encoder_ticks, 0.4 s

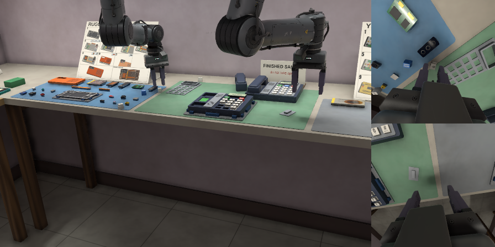R joints -22 -12 25 116 -33 -92 5, 272 -310 101, 0 0 -100, 0 -100 0, 71. L joints 1 2 17 83 -35 -84 56, 413 322 38, 0 -3 -100, 63 -78 2, 26. Torso joints 575. Base. Camera -986 -480 494, 83 41 -38, 42 -91 -6
1799,1907,2333,3373,1668,1004,2109,71,2055,2070,2246,2996,1650,1092,2691,26,575,0,0,2048

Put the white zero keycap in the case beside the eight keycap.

1799,1907,2333,3374,1668,1004,2109,71,2079,2047,2318,2940,1619,1119,2646,26,575,0,0,2048
